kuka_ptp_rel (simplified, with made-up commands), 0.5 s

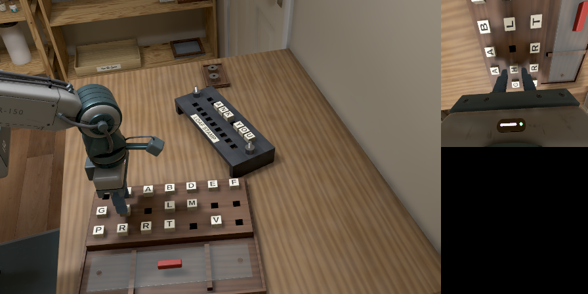R joints -89 -60 -111 110 -66 62 21, 411 -328 70, 0 0 -100, -22 -97 0, 30. Torso joints 558. Camera 448 -896 697, 21 70 -68, 95 -31 -2

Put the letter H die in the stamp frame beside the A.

PTP_REL {A1 -1.14, A2 -1.70, A3 -2.27, A4 0.16, A5 -2.34, A6 -1.78, A7 1.30}
